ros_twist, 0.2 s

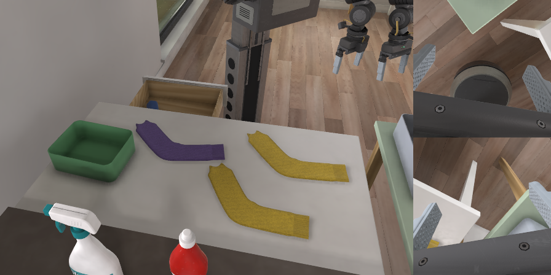R 458 15 1013, 0 0 -100, 0 100 0, 110. L 580 121 1008, 17 -1 -98, -7 -100 0, 110. Base. Camera 1164 -1089 1663, -64 41 -65, 54 84 0

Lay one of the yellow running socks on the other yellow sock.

right_twist: {linear: {x: 0.000, y: 0.000, z: 0.000}, angular: {x: 0.00, y: 0.00, z: 0.00}}
right_gripper: {position: 0.110}
left_twist: {linear: {x: 0.000, y: 0.000, z: 0.000}, angular: {x: 0.00, y: 0.00, z: 0.00}}
left_gripper: {position: 0.110}
cmd_vel: {linear: {x: 0.250, y: -0.015}, angular: {z: -0.63}}
